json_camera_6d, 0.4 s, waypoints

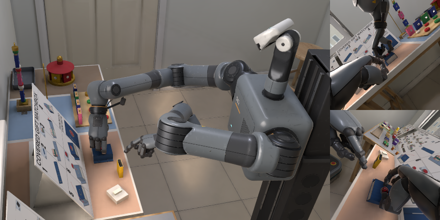R -236 147 1481, -7 81 58, 3 59 -81, 7, tips 17 29 107, 25 61 109, 6 44 67, -13 41 60. L -85 174 1477, -41 77 49, 90 26 35, 0, tips 35 -77 95, 29 -109 121, 6 -40 65, -13 -38 59. Base. Camera 1781, 8 -81 -58
{"right": {"position": [-0.236, 0.147, 1.481], "rotation": [0.997, 0.043, 0.066, 0.028, 0.586, -0.810], "gripper": 0.007, "thumb": [0.017, 0.029, 0.107], "index": [0.025, 0.061, 0.109], "middle": [0.006, 0.044, 0.067], "ring": [-0.013, 0.041, 0.060]}, "left": {"position": [-0.085, 0.174, 1.477], "rotation": [-0.144, -0.587, 0.797, 0.900, 0.257, 0.351], "gripper": 0.000, "thumb": [0.035, -0.077, 0.095], "index": [0.029, -0.109, 0.121], "middle": [0.006, -0.040, 0.065], "ring": [-0.013, -0.038, 0.059]}, "base": [0.000, 0.000, 0.000]}

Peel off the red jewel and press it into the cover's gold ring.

{"right": {"position": [-0.236, 0.148, 1.482], "rotation": [0.997, 0.043, 0.066, 0.028, 0.586, -0.810], "gripper": 0.009, "thumb": [0.017, 0.027, 0.107], "index": [0.025, 0.063, 0.109], "middle": [0.006, 0.044, 0.066], "ring": [-0.013, 0.041, 0.060]}, "left": {"position": [-0.084, 0.175, 1.477], "rotation": [-0.144, -0.587, 0.797, 0.900, 0.257, 0.351], "gripper": 0.000, "thumb": [0.036, -0.077, 0.095], "index": [0.029, -0.110, 0.121], "middle": [0.006, -0.040, 0.064], "ring": [-0.013, -0.037, 0.059]}, "base": [0.000, 0.000, 0.000]}
